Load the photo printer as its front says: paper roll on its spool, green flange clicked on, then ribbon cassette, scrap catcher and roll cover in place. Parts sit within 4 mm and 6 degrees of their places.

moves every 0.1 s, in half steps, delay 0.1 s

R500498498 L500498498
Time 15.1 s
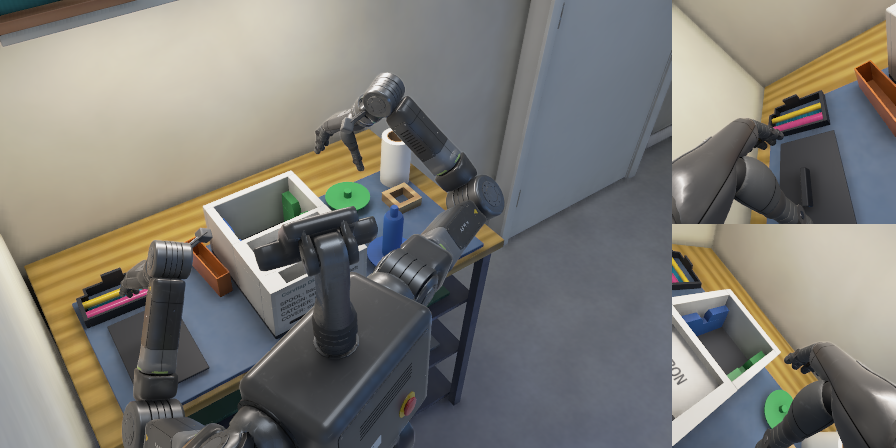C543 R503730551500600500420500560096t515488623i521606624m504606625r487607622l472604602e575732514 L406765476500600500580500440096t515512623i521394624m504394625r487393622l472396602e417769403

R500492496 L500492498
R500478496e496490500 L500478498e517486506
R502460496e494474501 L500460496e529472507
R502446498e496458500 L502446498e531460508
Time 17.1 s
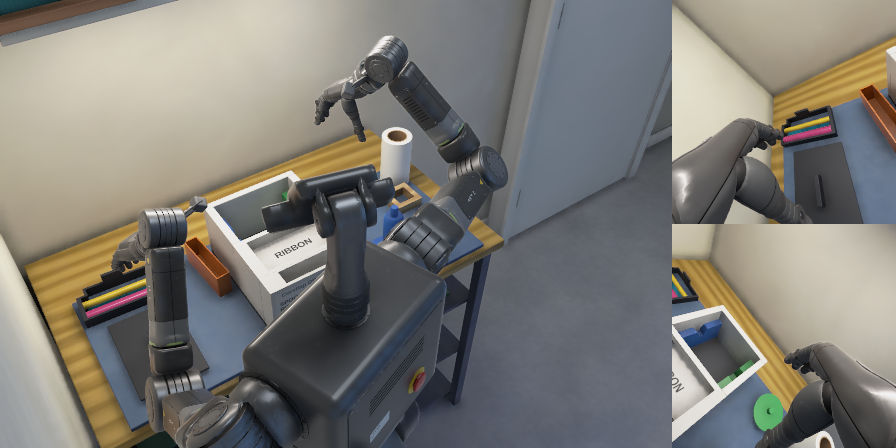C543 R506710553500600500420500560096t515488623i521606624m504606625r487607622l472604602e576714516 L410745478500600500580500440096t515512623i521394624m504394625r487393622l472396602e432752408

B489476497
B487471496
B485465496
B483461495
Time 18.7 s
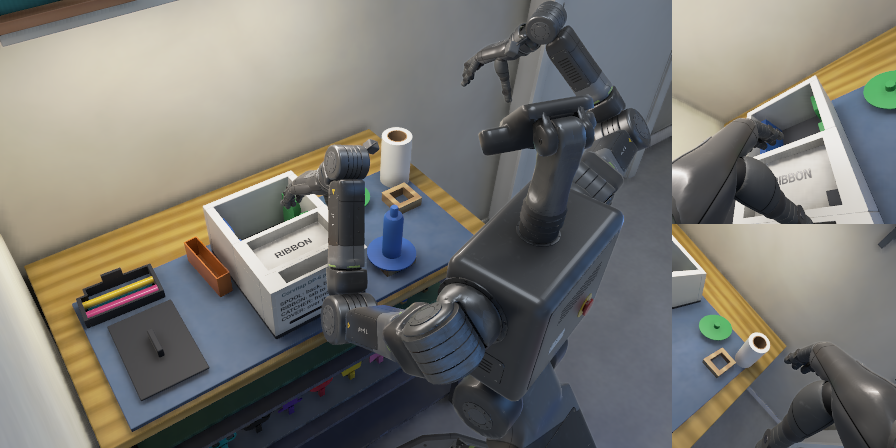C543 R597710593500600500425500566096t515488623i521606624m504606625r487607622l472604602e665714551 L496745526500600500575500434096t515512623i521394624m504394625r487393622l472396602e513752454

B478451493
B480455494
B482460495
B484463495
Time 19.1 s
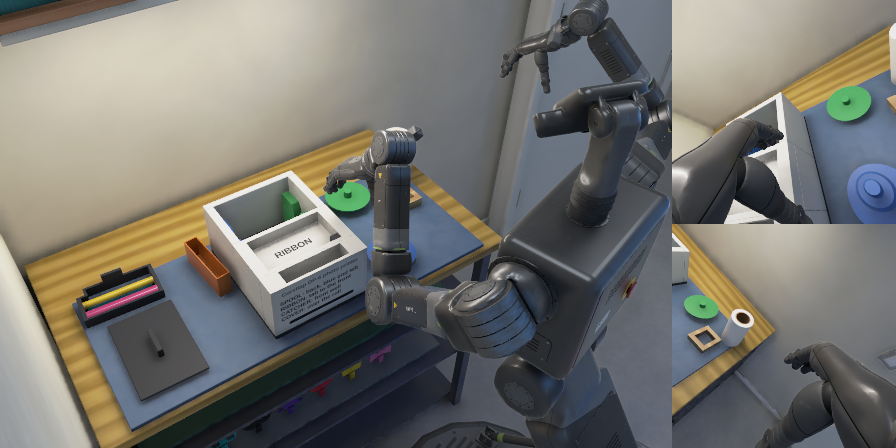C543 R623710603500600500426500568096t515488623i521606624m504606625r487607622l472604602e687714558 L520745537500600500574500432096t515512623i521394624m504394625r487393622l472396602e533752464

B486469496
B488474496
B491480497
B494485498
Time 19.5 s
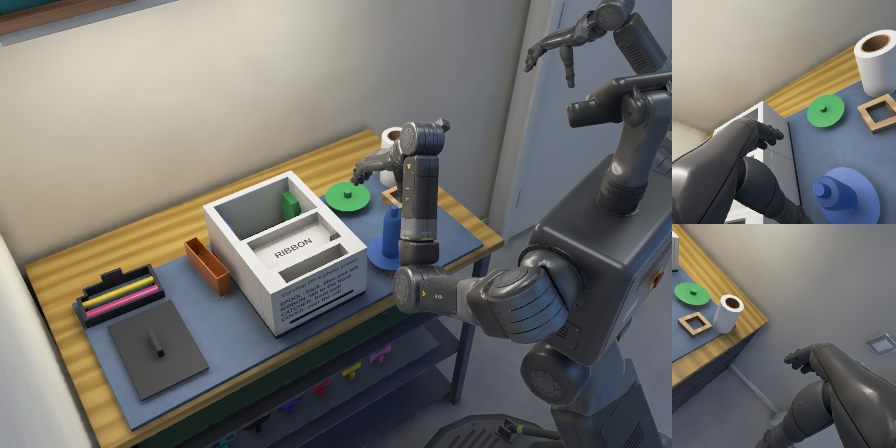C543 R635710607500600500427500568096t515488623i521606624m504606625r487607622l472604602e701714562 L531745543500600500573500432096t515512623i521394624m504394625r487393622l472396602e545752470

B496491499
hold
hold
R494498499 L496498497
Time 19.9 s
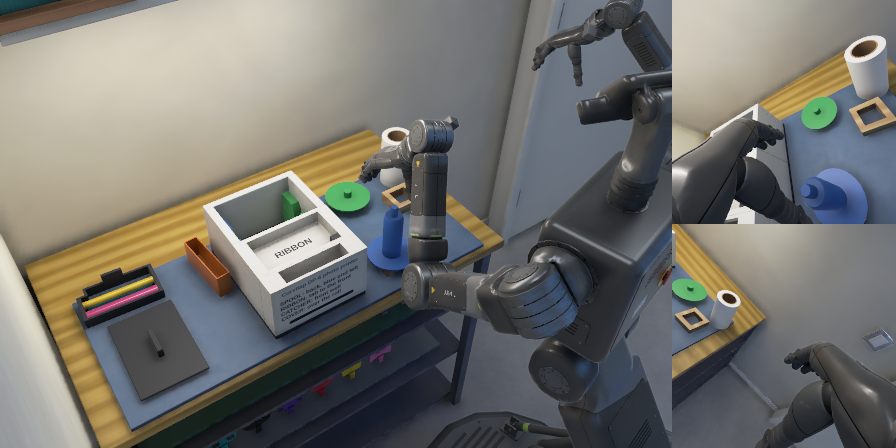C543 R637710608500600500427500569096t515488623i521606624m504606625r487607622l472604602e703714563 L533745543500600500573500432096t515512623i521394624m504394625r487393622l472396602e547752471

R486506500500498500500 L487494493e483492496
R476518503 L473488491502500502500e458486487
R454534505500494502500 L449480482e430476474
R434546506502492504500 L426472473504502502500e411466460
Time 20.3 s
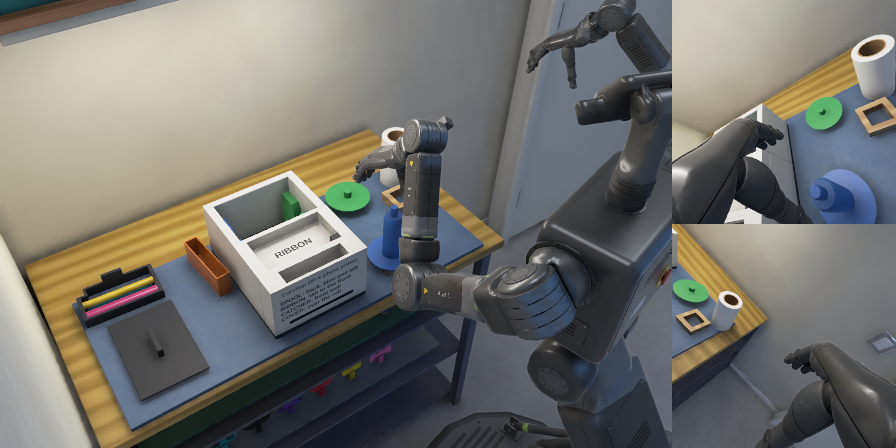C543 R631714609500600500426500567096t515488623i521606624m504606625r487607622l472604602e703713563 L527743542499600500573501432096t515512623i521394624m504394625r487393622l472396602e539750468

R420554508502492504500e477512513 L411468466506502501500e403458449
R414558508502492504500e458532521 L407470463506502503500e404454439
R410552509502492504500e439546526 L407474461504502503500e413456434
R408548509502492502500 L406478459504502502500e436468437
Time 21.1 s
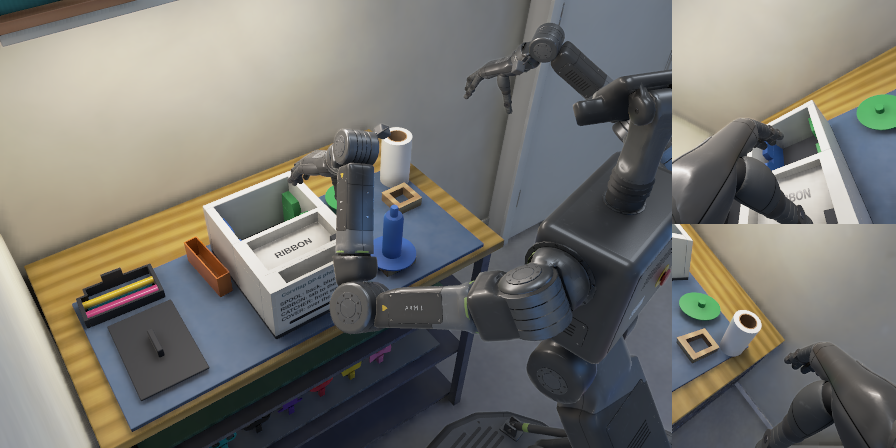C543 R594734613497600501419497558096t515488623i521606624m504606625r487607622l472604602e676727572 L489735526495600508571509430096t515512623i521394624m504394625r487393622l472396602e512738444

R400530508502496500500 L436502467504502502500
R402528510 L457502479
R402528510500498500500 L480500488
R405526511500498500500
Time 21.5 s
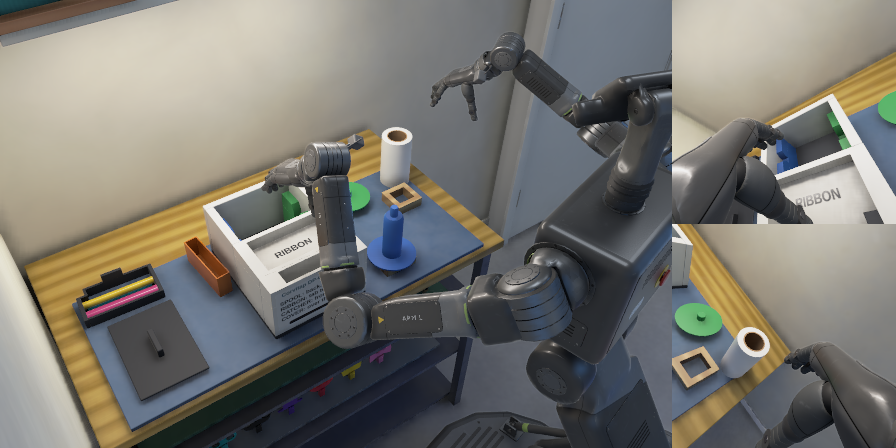C543 R573741616497600501418497556096t515488623i521606624m504606625r487607622l472604602e657731574 L478736522495599510570510429096t515512623i521394624m504394625r487393622l472396602e510738439

R403526512500500498500
R403526514500500498500
R405524513500500498500
R411520513500500498500
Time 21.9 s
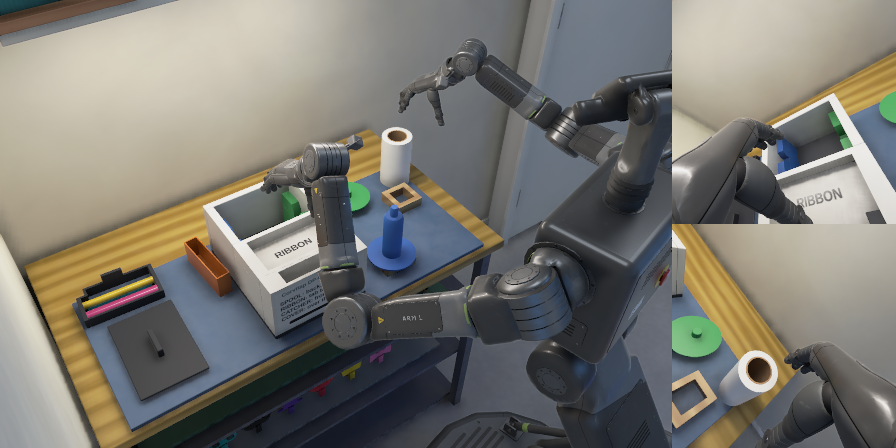C543 R552747619500600500417500556096t515488623i521606624m504606625r487607622l472604602e637729572 L479736522495599510570510429096t515512623i521394624m504394625r487393622l472396602e510738439

R432514508
R458508505
R484502504
hold
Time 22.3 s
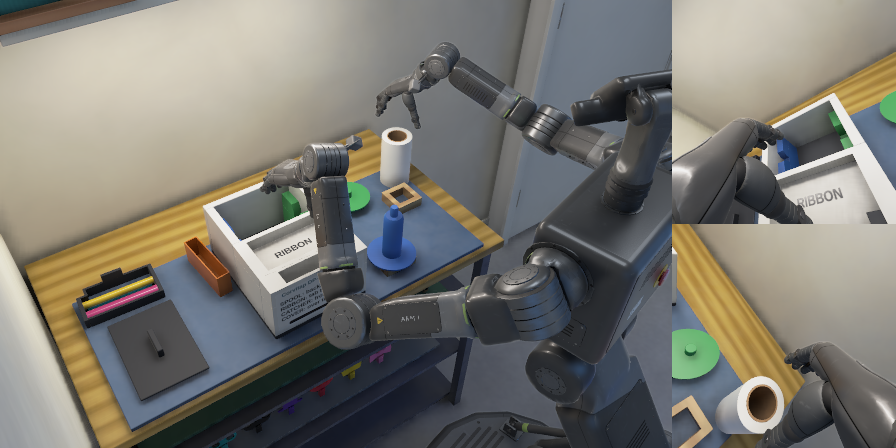C543 R541750620500600500417500556096t515488623i521606624m504606625r487607622l472604602e626725570 L479736522495599510570510429096t515512623i521394624m504394625r487393622l472396602e510738439

R504498500
hold
hold
hold
hold
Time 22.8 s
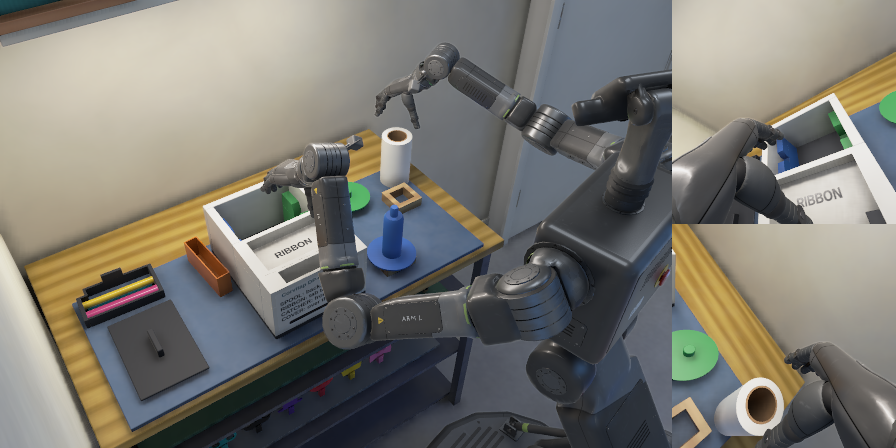C543 R542750620500600500417500556096t515488623i521606624m504606625r487607622l472604602e627726570 L479736522495599510570510429096t515512623i521394624m504394625r487393622l472396602e510738439

R504496498 L504496498
hold
R504496498
hold
hold
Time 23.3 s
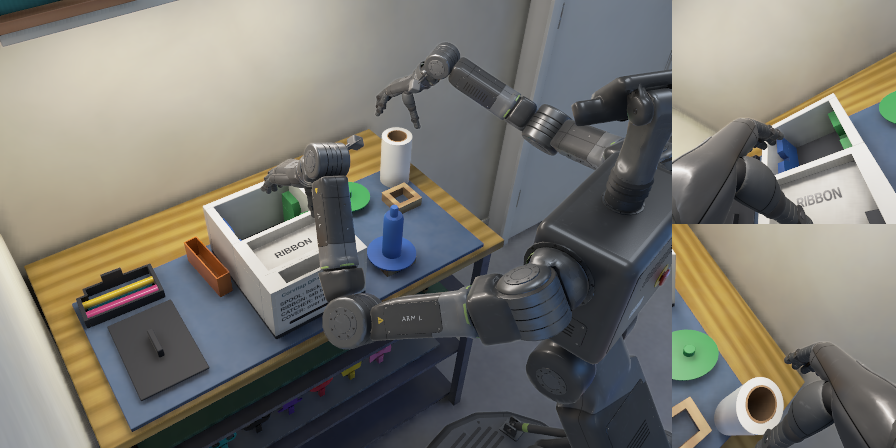C543 R542750620500600500417500556096t515488623i521606624m504606625r487607622l472604602e627726570 L479735522495599510570510429096t515512623i521394624m504394625r487393622l472396602e510738439

hold
R502508498
R502520498
R503536496
R503550496
R504554498
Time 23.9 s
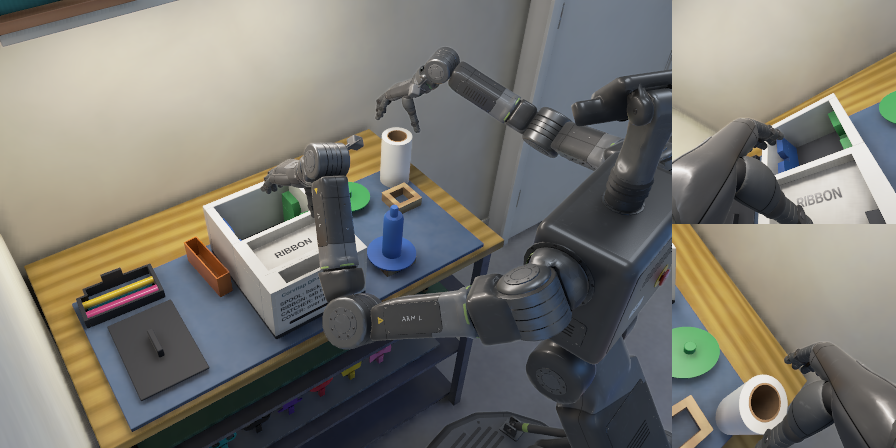C543 R542755620500600500417500556096t515488623i521606624m504606625r487607622l472604602e628729569 L479735522495599510570510429096t515512623i521394624m504394625r487393622l472396602e510738439

R502552498
R502548498
R502542498
R502530498
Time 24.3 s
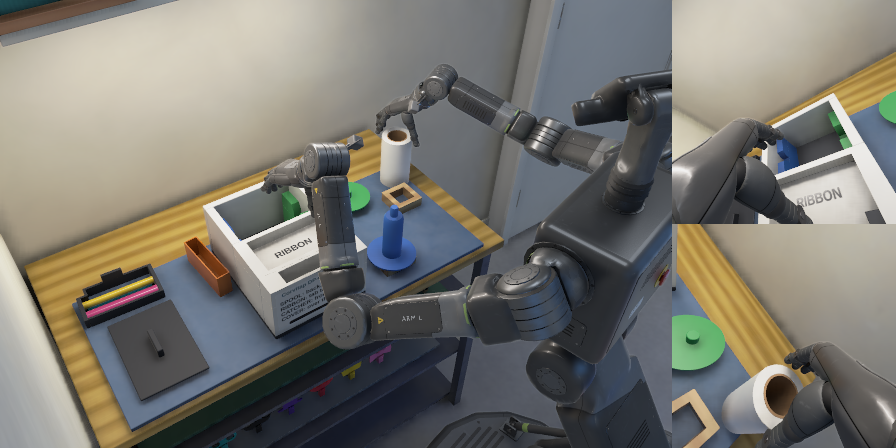C543 R542767620500600500417500556096t515488623i521606624m504606625r487607622l472604602e629734568 L479735522495599510570510429096t515512623i521394624m504394625r487393622l472396602e510738439

R500518498
R502508498
hold
hold
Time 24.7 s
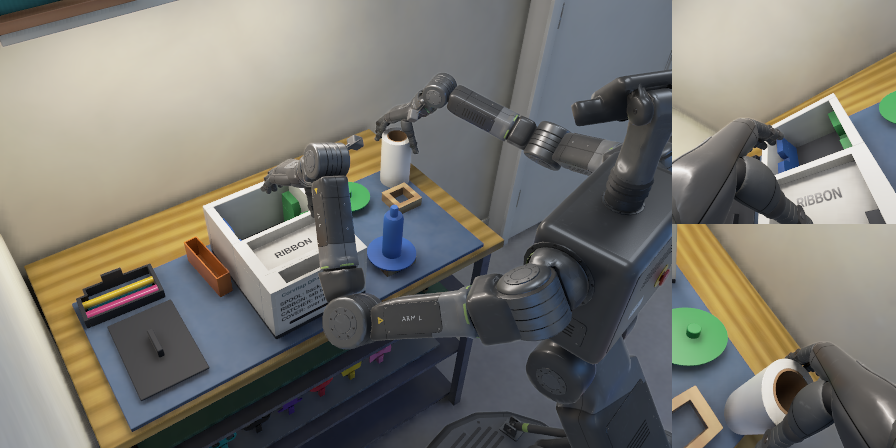C543 R542770620500600500417500556096t515488623i521606624m504606625r487607622l472604602e629735567 L479735522495599510570510429096t515512623i521394624m504394625r487393622l472396602e510738439

hold
R502500498m500495500r500495500l500497502
hold
Rm500495500r500495500l500497502
Rm500495500r500495500l500496502
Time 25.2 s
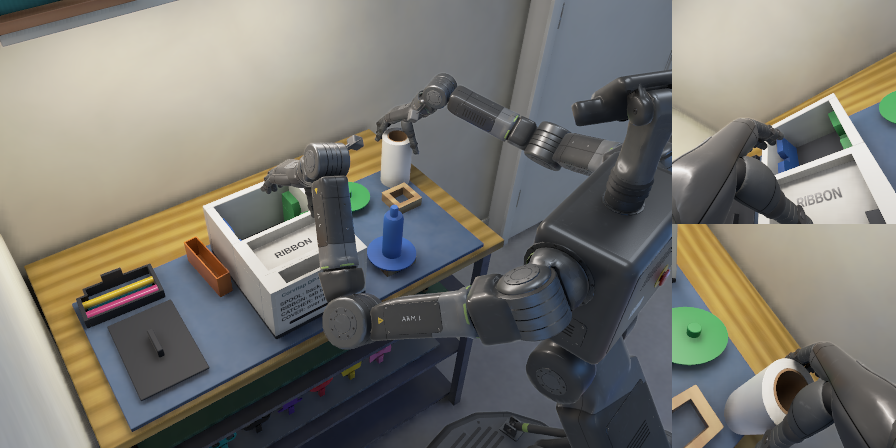C543 R542770620500600500417500556096t515487623i521606624m504602625r488602622l472602604e629735567 L479735522495599510570510429096t515512623i521394624m504394625r487393622l472396602e510738439

Rm500495500r500495500
Rm500495500r500495500l500497501
Rm500495500r500495500
Rm500495500r500495500
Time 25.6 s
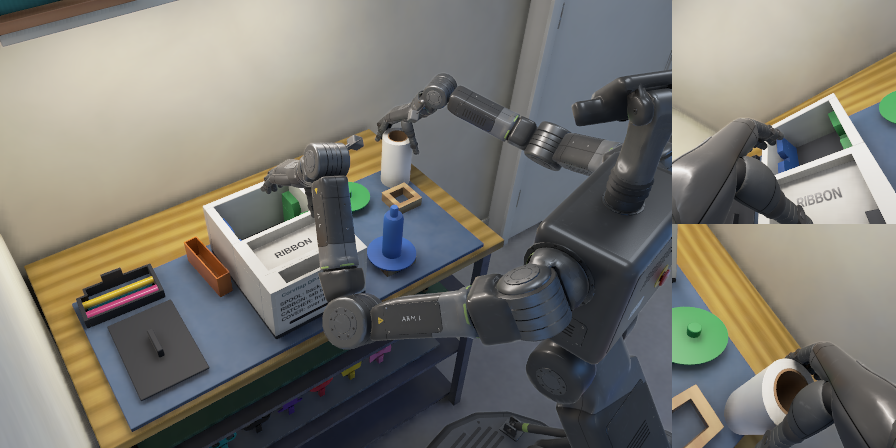C543 R543771620500600500417500556096t515487623i521606624m504596625r488596622l472597606e629735567 L479735522495599510570510429096t515512623i521394624m504394625r487393622l472396602e510738439

Rm500495500r500495500l500496502
Rt500507502i500496501m500499500r500501500l500499501
Rt500524505i500488503m500495500r500503500
Rt501539504i499481504m500491499
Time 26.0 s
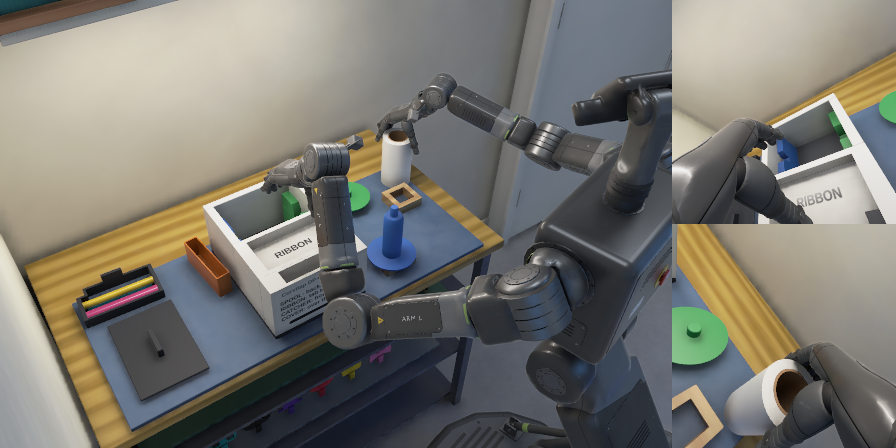C543 R542771620500600500417500556094t515489623i521603625m504593625r488593622l472596607e629735567 L479735522495599510570510429096t515512623i521394624m504394625r487393622l472396602e510738439

R500490498t501541502i499481504m500486499
R500478498t501539501i499477504m501480498r500499500l501499501
R499460494500498500500t501535500i499474504r500496500l501496501
R500442486500492500500i498472504m501482498 L502496498
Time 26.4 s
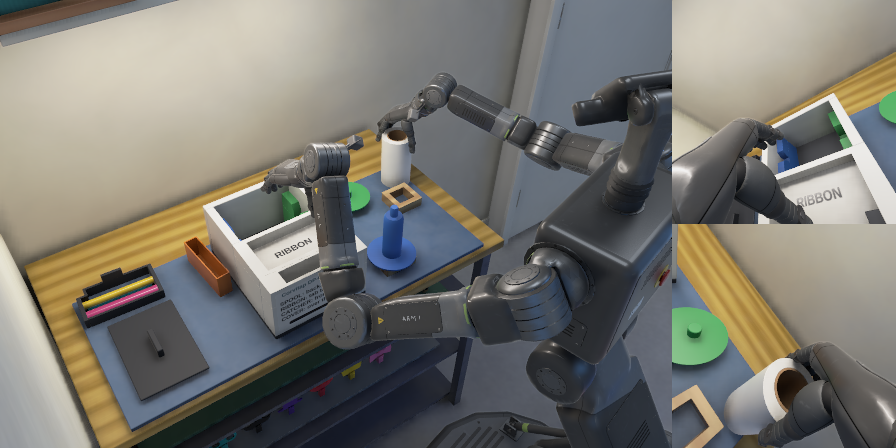C543 R542769620500600500417500556084t515499626i522603625m503593626r488594622l472595607e629734568 L479736522495599510570510429096t515512623i521394624m504394625r487393622l472396602e510738439

R498428464500484500500r500498500
R495420442500478500500
R493420424500474500500
R492424418500472500500i499478503m501482498e503482508
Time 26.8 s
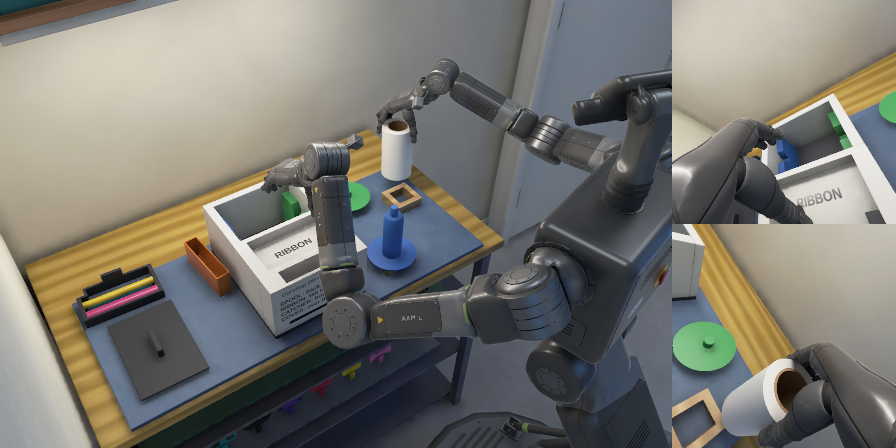C543 R541753609500600500410500543082t515499625i521599626m503593626r488591622l473592608e630731569 L479735522495599510570510429096t515512623i521394624m504394625r487393622l472396602e510738439

R491424412500470500500
R491426412498470500500
R491430408498470500500
R493432406500472500500
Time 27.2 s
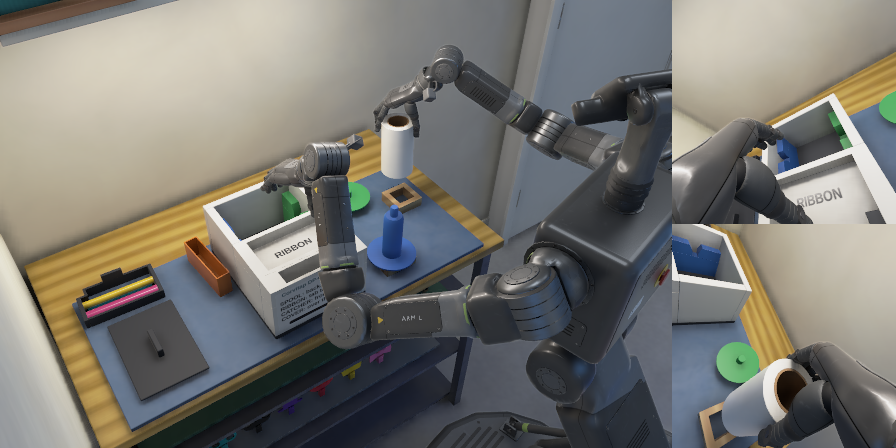C543 R540740594500600500403500525082t515499625i522600626m503592626r488591622l473592608e629728570 L479735522495599510570510429096t515512623i521394624m504394625r487393622l472396602e510738439

R493436404500472500500
R493440404498472500500
R494446402498470498500
R496450400500470500500
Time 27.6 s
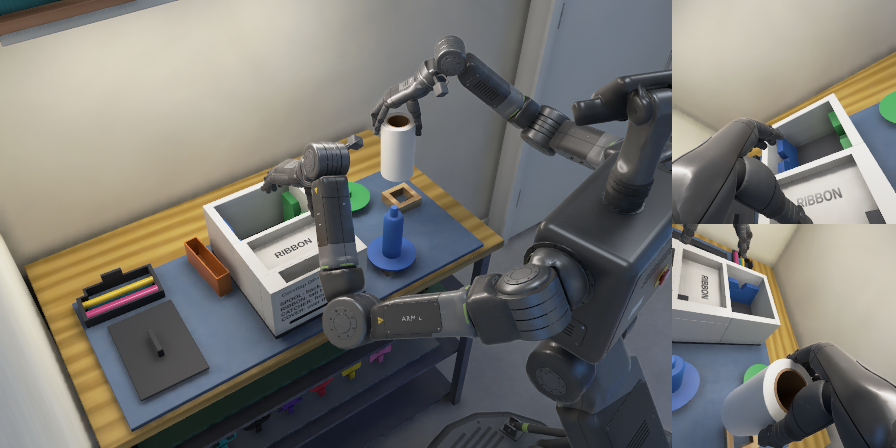C543 R538728574500600500400500505082t515499625i522600626m503592626r488591622l473592608e623725569 L479735522495599510570510429096t515512623i521394624m504394625r487393622l472396602e510738439

R496456398500472500500
R496466396498472500500
R492480396498472500500t499535501i498477503
R493496404500474500500
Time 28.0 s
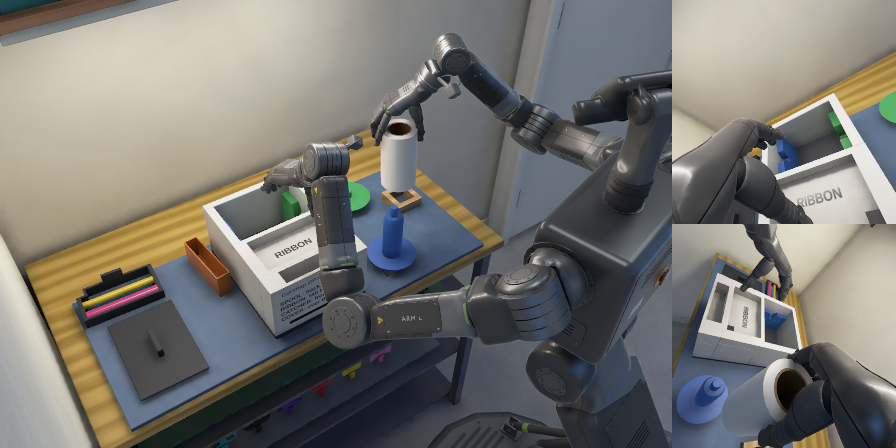C543 R537720552500600500401500484082t515499625i522600626m503592626r488591622l473592608e616723566 L479735522495599510570510429096t515512623i521394624m504394625r487393622l472396602e510738439

R493508428500482500500
R497512454498488500500
R499506478
R501500494500498500500
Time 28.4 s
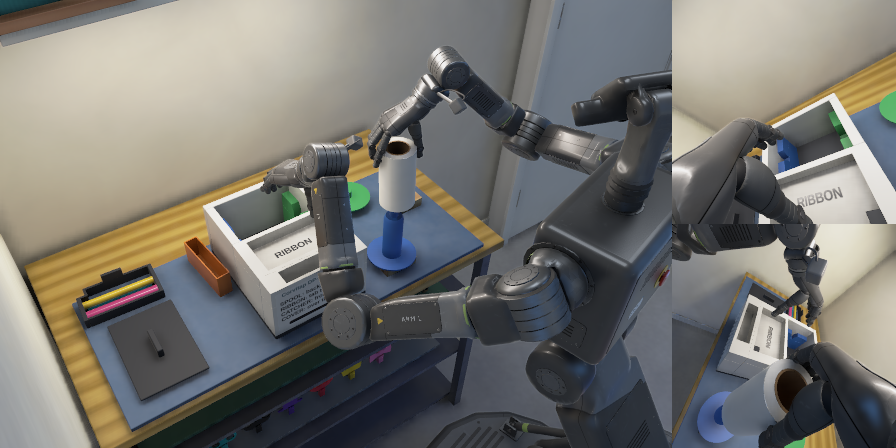C543 R535722539500600500404500471084t514497625i521600626m503593626r488591622l473592608e613725563 L479735522495599510570510429096t515512623i521394624m504394625r487393622l472396602e510738439

Rt502536501i498478503m502482498
hold
hold
hold
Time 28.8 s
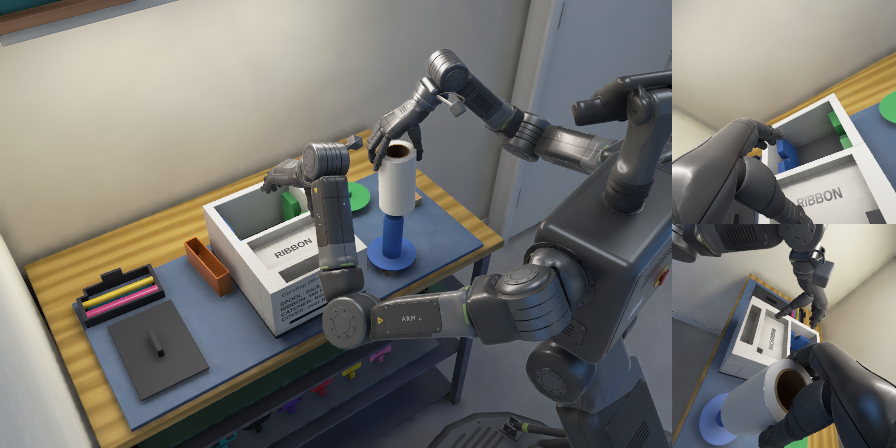C543 R535722539500600500404500471083t514498625i521600626m504593626r488591622l473592608e613725563 L479735522495599510570510429096t515512623i521394624m504394625r487393622l472396602e510738439

hold
R504496502
hold
hold
hold
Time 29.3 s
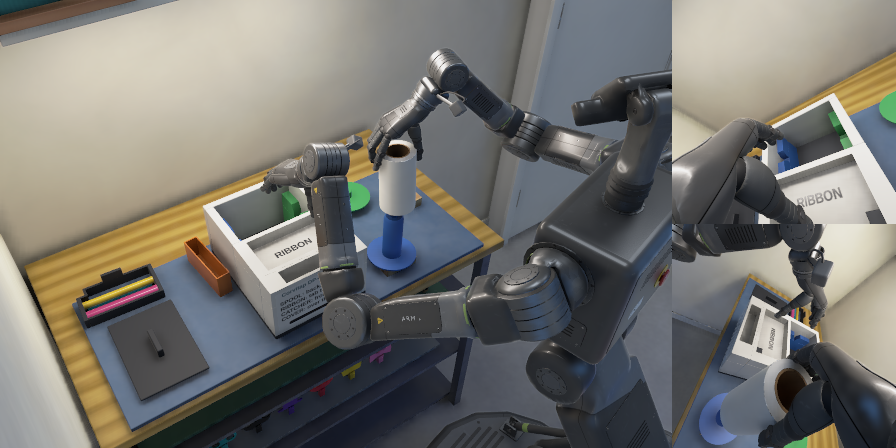C543 R535722539500600500404500471083t514498625i521600626m504593626r488591622l473592608e613725563 L479735522495599510570510429096t515512623i521394624m504394625r487393622l472396602e510738439

R502500500500500502500
R504508500502500504500
R504518500505500505500
R504526500505500505500
R504532500502500504500
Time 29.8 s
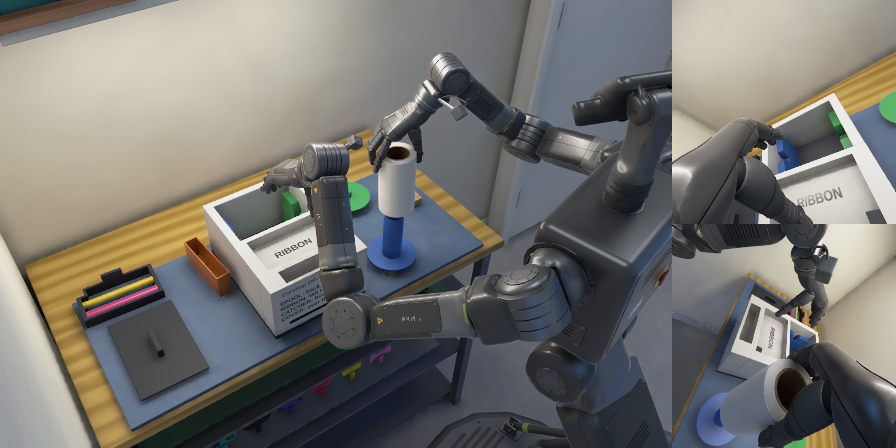C543 R535726539497600503404498471083t514498625i521600626m504593626r488591622l473592608e615729563 L479735522495599510570510429096t515512623i521394624m504394625r487393622l472396602e510738439

R504536500
R502544500
R502554500t502534501i498477503
R502564500
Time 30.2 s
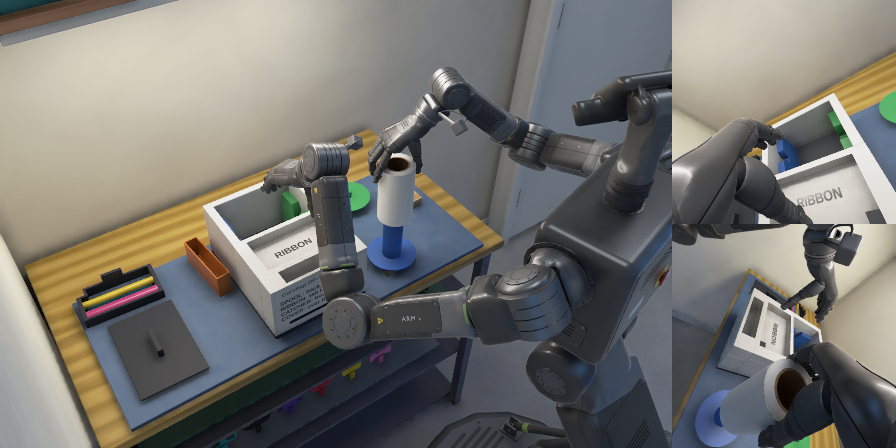C543 R535736539496600503404497471083t515498625i521600626m504593626r488591622l473592608e619735563 L479735522495599510570510429096t515512623i521394624m504394625r487393622l472396602e510738439

R504568498500500502500
R504570498
R504570500
R502564500
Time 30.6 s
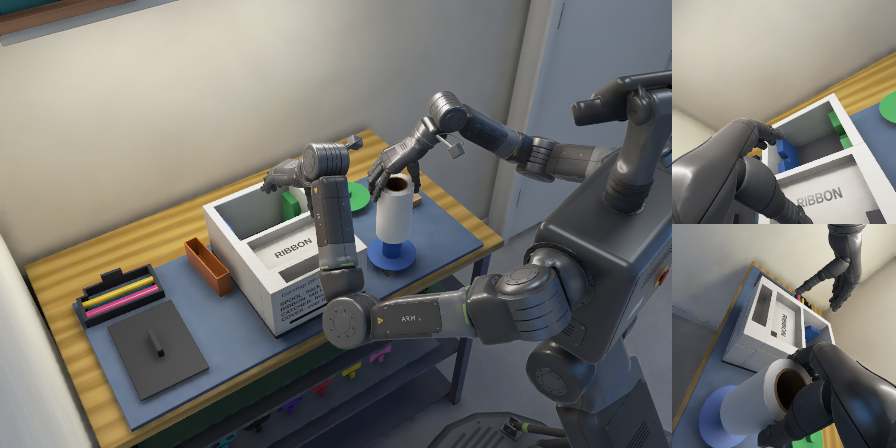C543 R535750539496600503404497471083t515498625i521600626m504593626r488591622l473592608e625743560 L479735522495599510570510429096t515512623i521394624m504394625r487393622l472396602e510738439

R502554498
R502542498
R502530500
R502518500
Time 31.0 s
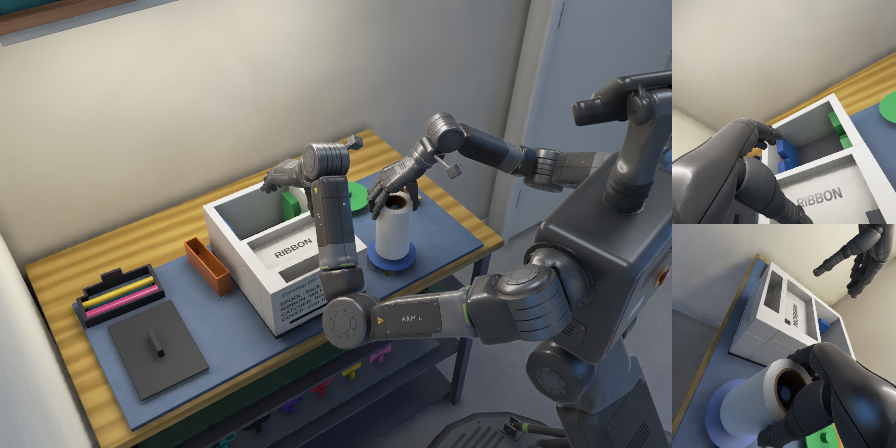C543 R535762539496600503404497471083t515498625i521600626m504593626r488591622l473592608e629748558 L479735522495599510570510429096t515512623i521394624m504394625r487393622l472396602e510738439

R502508500
R502502498
hold
hold
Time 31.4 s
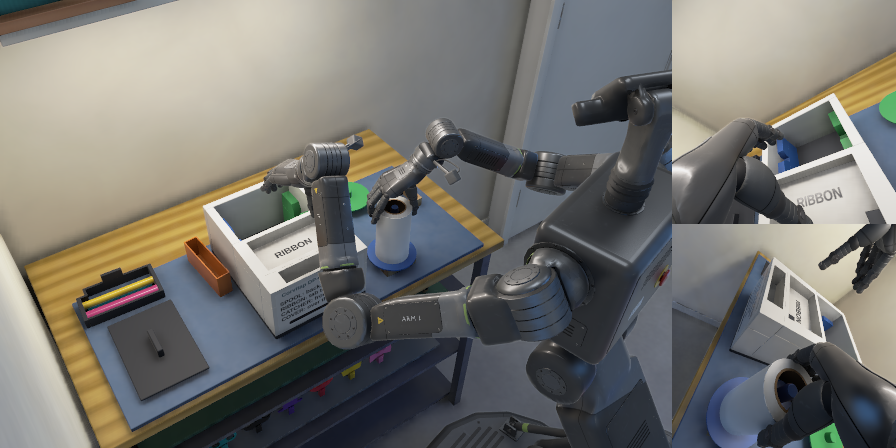C543 R535764539495600503404497471083t516498625i521600626m504592626r488591622l473592608e629749558 L479735522495599510570510429096t515512623i521394624m504394625r487393622l472396602e510738439

hold
Rt500517502i499488502m500491499
Rt500501500i500499500m500500501
R502498500t500499500i500501500m500501500r500501500l500501500
Rt500499500i500502500m500502500r500502500l500502500
Ri500501500m500502500r500503500
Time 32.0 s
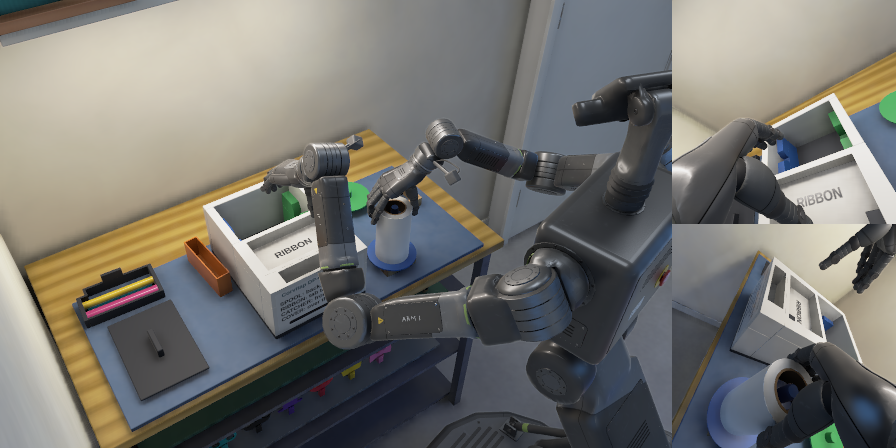C543 R535764539496600503404497471091t516493624i521604625m504594626r488592622l473594607e629749558 L479735522495599510570510429096t515512623i521394624m504394625r487393622l472396602e510738439

Rt500501500i499500500m500503500r500504500l500502499
Rt500499500m500503500r500504500l500503499
hold
R502492500t500501500i500498501
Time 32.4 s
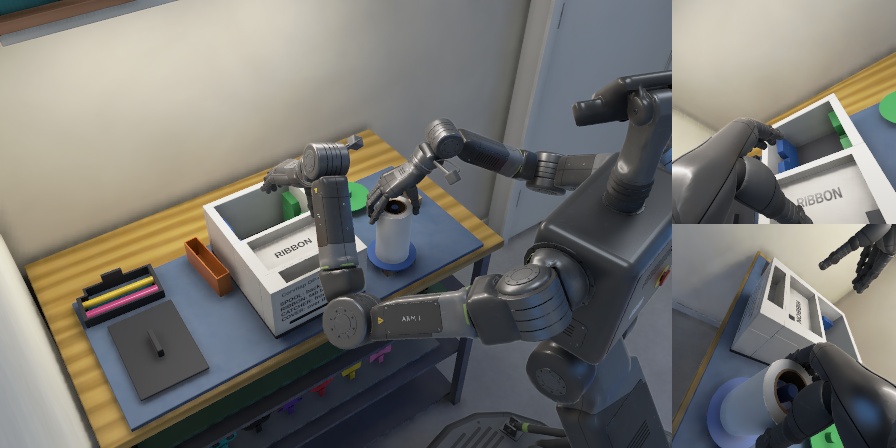C543 R535764539495600503404497471096t516490624i521605624m504597626r488596622l473595607e629749558 L479735522495599510570510429096t515512623i521394624m504394625r487393622l472396602e510738439

R502486500
R502472500
R502460500
R502454500i500501500m500504500r500504500l500502499
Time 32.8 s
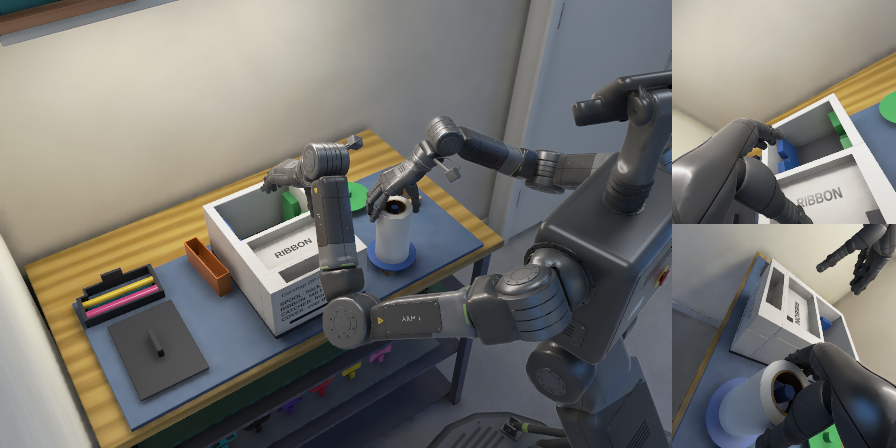C543 R535760539496600503404497471093t516493624i521603625m504598626r488597622l473596606e628747559 L479735522495599510570510429096t515512623i521394624m504394625r487393622l472396602e510738439

R502456498t499498500m500506500r500508500l500505497
R502466498t499497500m500506499l499507496
R502476498
R502488500
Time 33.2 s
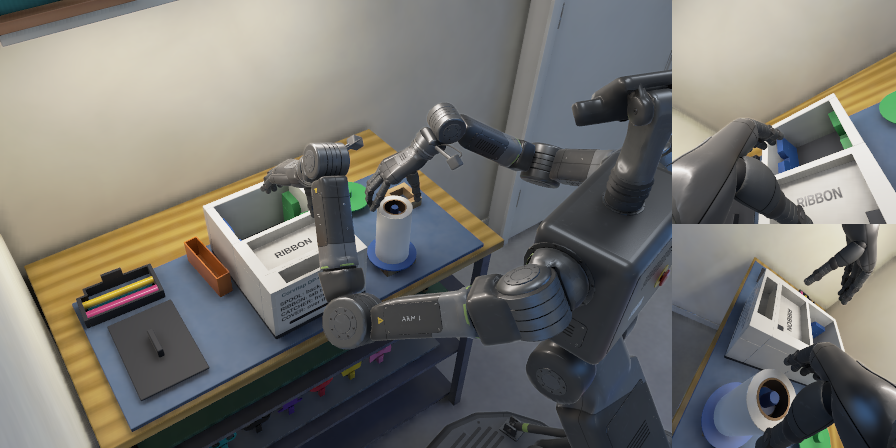C543 R535752539496600503404497471096t515491624i521603625m504604626r487604622l473599605e625743560 L479735522495599510570510429096t515512623i521394624m504394625r487393622l472396602e510738439

Rt500499500
hold
hold
hold
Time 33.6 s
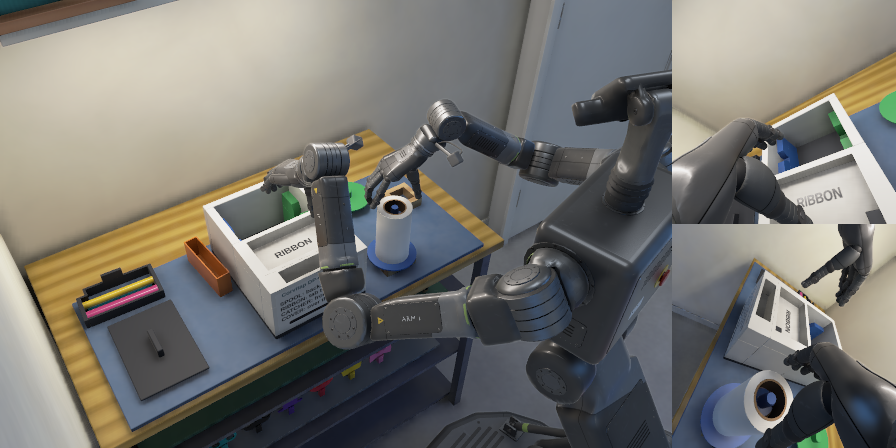C543 R535751539496600503404497471096t515490624i521603625m504605625r487604622l473600605e625743561 L479735522495599510570510429096t515512623i521394624m504394625r487393622l472396602e510738439

hold
Ri501502500m501500500r500492501l500502499
Rt500499500i502502499m501501500r500463495l501482505
Rt500498499i503502499m502501500r501443473l505451496
Rm502502500r503449451l507441469
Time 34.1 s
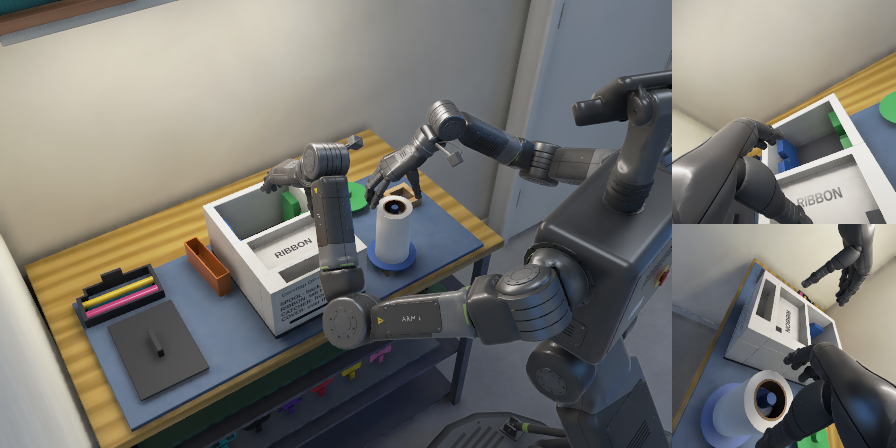C543 R535752539496600503404497471096t515488623i523605624m505605625r490554605l476562609e625743560 L479735522495599510570510429096t515512623i521394624m504394625r487393622l472396602e510738439

Rr500474456l504462450
Ri500501500r501494473l500491463
Rl499502483
Rr500500495l500501496
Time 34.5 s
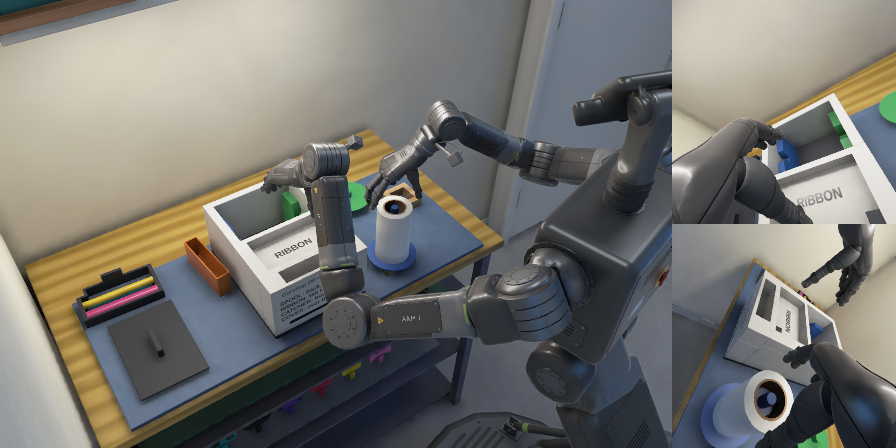C543 R535752539496600503404497471096t515488623i524606624m506607625r490540568l478539562e625743560 L479735522495599510570510429096t515512623i521394624m504394625r487393622l472396602e510738439

R502496500t500507502i500493502m500497500r500500498l501500497 L504496498
R503486508500504500500t500513502i500487502m500491500 L515492492
R502472518500510500500t500516501i500486501m500488500 L528486483
R502452532500520500500t500512500i500490500m500488500 L551476470
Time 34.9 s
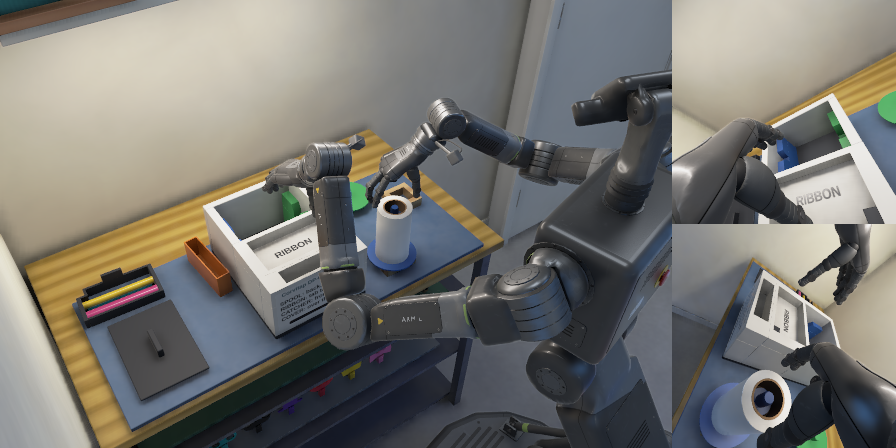C543 R535749541496600503403497475081t515500625i523593626m506598625r490540566l479539560e625742561 L481734520495599510570511429096t515512623i521394624m504394625r487393622l472396602e510739438

R498440547500528498500t500510499i500491499m500488500 L568468462502498500500
R480456565498532498500t500511500i500490500m500488500 L565472468509490495500
R459482577498534500500t500514500i500490500m500488500 L554482479517480488500
R448504583498536500500t500511500i500488500m500488500 L547490490520476483500
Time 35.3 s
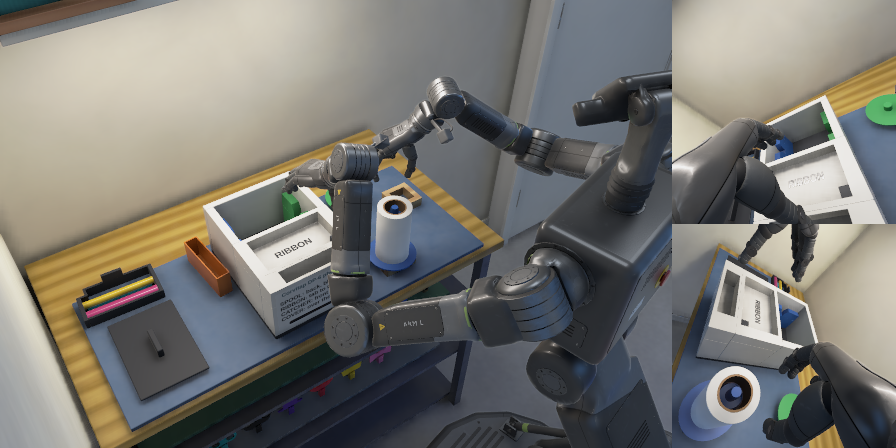C543 R529741556497600502400497500049t515517624i523580626m506581625r490540566l479539560e621735563 L495729514498598518577513438096t515512623i521394624m504394625r487393622l472396602e511742437

R443514581500536500500t500499500i500500499m500499500 L548490494522474485500
R445528579500536500500t500504499i500497499m500497499r500501499l500500499 L548492494525474487500
R449536575500536500500t500499500i500497500m500497500r500501500l501500500 L552492494525474487500
R454548572500536500500t500503500m500495500 L554492496523476487500
